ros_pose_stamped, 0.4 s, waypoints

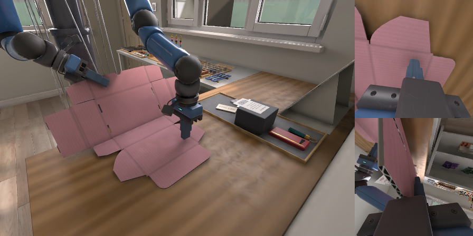R 336 -26 937, 32 74 -59, -88 0 -47, 7. L 613 122 796, 0 0 -100, 100 0 0, 0. Base. Camera 963 -205 1158, -66 54 -53, 64 77 0
right_pose: {position: {x: 0.3360, y: -0.0259, z: 0.9368}, orientation: {x: -0.695, y: 0.559, z: 0.122, w: 0.435}}
right_gripper: {position: 0.0069}
left_pose: {position: {x: 0.6130, y: 0.1218, z: 0.7962}, orientation: {x: 0.708, y: 0.706, z: -0.003, w: 0.000}}
left_gripper: {position: 0.0000}
base: {forward: 0.0000, left: 0.0000, turn_left: 0.000}

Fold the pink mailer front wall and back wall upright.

right_pose: {position: {x: 0.3359, y: -0.0257, z: 0.9369}, orientation: {x: -0.696, y: 0.559, z: 0.124, w: 0.434}}
right_gripper: {position: 0.0002}
left_pose: {position: {x: 0.6131, y: 0.1218, z: 0.7899}, orientation: {x: 0.709, y: 0.706, z: -0.001, w: -0.002}}
left_gripper: {position: 0.0003}
